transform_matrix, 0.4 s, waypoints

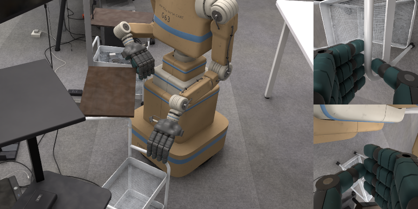R 223 -84 595, 0 72 -69, -3 69 72, 0, tips 0 -12 179, 43 7 183, 14 7 183, -14 7 183, -43 7 183. L 477 298 428, 63 19 -75, -72 -21 -66, 10, tips 0 24 180, 43 -12 184, 14 -12 184, -14 -12 184, -43 -12 184. Camera 1429 1184 1737, -57 -55 -61, -72 69 5
right matrix: -1.000 -0.031 0.000 0.223 -0.021 0.692 0.722 -0.084 -0.022 0.722 -0.692 0.595; gripper: 0.000; thumb: 0.000 -0.012 0.179; index: 0.043 0.007 0.183; middle: 0.014 0.007 0.183; ring: -0.014 0.007 0.183; little: -0.043 0.007 0.183
left matrix: 0.282 -0.722 0.632 0.477 -0.959 -0.213 0.185 0.298 0.001 -0.659 -0.753 0.428; gripper: 0.010; thumb: 0.000 0.024 0.180; index: 0.043 -0.012 0.184; middle: 0.014 -0.012 0.184; ring: -0.014 -0.012 0.184; little: -0.043 -0.012 0.184

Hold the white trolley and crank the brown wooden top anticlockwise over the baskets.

right matrix: -1.000 -0.030 0.000 0.228 -0.021 0.692 0.722 -0.089 -0.022 0.722 -0.692 0.596; gripper: 0.001; index: 0.043 0.006 0.183; middle: 0.014 0.006 0.183; ring: -0.014 0.006 0.183; little: -0.043 0.006 0.183
left matrix: 0.280 -0.723 0.632 0.477 -0.960 -0.210 0.185 0.298 -0.001 -0.658 -0.753 0.428; gripper: 0.000; thumb: 0.000 0.012 0.176; index: 0.043 -0.006 0.182; middle: 0.014 -0.006 0.182; ring: -0.014 -0.006 0.182; little: -0.043 -0.006 0.182
